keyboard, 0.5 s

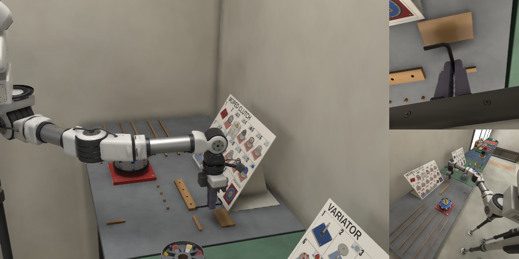R 75 835 1321, -1 100 0, 33 1 -94, 5. Base. Camera 903, 1 40 92, 100 -3 0

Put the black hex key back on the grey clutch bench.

> d4 f44 s5 e2 x5
